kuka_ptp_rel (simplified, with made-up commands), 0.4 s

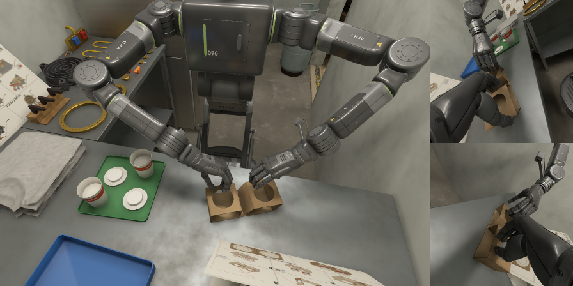R joints 78 28 -100 92 103 -33 -64, 450 32 71, 30 19 -93, -31 95 9, 16, tips 15 31 125, 21 62 126, 4 62 125, -13 63 122, -28 65 109. L joints 94 62 -123 109 -56 23 124, 400 186 76, 5 -15 -99, -32 93 -16, 77, tips 15 -1 124, 21 -93 125, 4 -93 125, -13 -94 121, -28 -94 107. Torso joints 341. Base. Camera 851 85 763, -64 -10 -76, -15 99 0

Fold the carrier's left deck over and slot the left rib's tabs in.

R: PTP_REL {A1 0.02, A2 -0.05, A3 -0.05, A4 0.02, A5 -0.09, A6 0.04, A7 0.12}
R: GRIP(19.2)
L: PTP_REL {A1 -6.20, A2 0.86, A3 3.93, A4 -1.88, A5 4.47, A6 -0.94, A7 -7.50}
L: GRIP(76.5)
